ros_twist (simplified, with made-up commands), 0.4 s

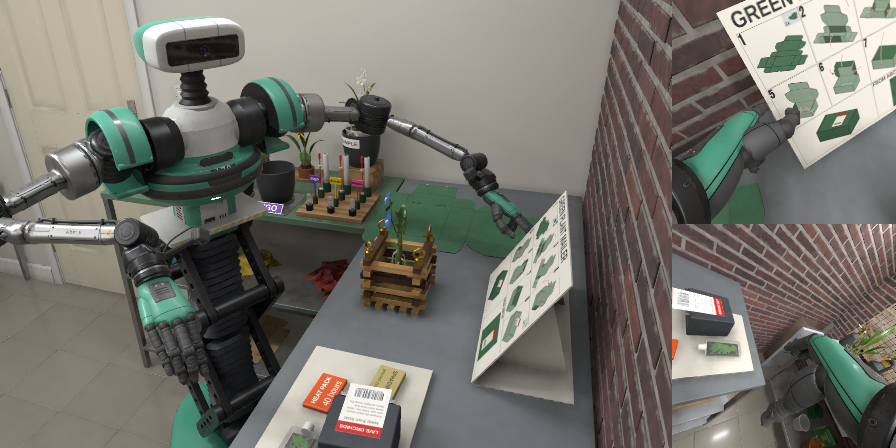R 513 -317 1054, 22 -3 -98, 97 -14 22, 96, tips 15 -12 123, 21 106 124, 4 106 125, -13 107 122, -28 104 102. L 530 536 946, 12 -32 -94, -93 -37 0, 54, tips 60 -80 85, 26 -145 96, 4 -154 102, -9 -35 65, -16 -31 76. Base. Camera 1225 -579 1650, -69 57 -45, 65 76 -4

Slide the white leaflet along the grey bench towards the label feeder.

right_twist: {linear: {x: 0.000, y: 0.000, z: 0.000}, angular: {x: 0.00, y: 0.00, z: 0.00}}
right_gripper: {position: 0.096}
right_thumb: {thumb_x: 0.000, thumb_y: 0.000, thumb_z: 0.000}
right_index: {index_x: 0.000, index_y: 0.000, index_z: 0.000}
right_middle: {middle_x: 0.000, middle_y: 0.000, middle_z: 0.000}
right_ring: {ring_x: 0.000, ring_y: 0.000, ring_z: 0.000}
right_little: {little_x: 0.000, little_y: 0.000, little_z: 0.000}
left_twist: {linear: {x: 0.079, y: -0.137, z: 0.000}, angular: {x: 0.00, y: 0.00, z: -0.11}}
left_gripper: {position: 0.056}
left_thumb: {thumb_x: 0.000, thumb_y: 0.000, thumb_z: 0.000}
left_index: {index_x: 0.006, index_y: -0.010, index_z: -0.014}
left_middle: {middle_x: 0.000, middle_y: 0.000, middle_z: 0.000}
left_ring: {ring_x: 0.000, ring_y: 0.000, ring_z: 0.000}
left_little: {little_x: 0.000, little_y: 0.000, little_z: 0.000}
cmd_vel: {linear: {x: 0.000, y: 0.000}, angular: {z: 0.000}}
